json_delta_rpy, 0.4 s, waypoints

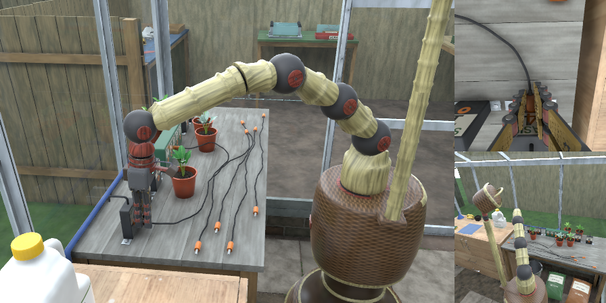R 696 431 49, 6 1 -100, -6 100 0, 13. Base. Camera 342 1242 691, 13 -88 -45, -99 -15 0

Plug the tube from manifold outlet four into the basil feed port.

{"arm": {"position": {"x": -2.5, "y": -1.1, "z": 1.4}, "rotation": {"roll": -0.2, "pitch": -0.2, "yaw": -0.1}, "grip": 0.20}, "base": {"forward": -0.3, "left": 0.0, "turn_left": 0.0}}
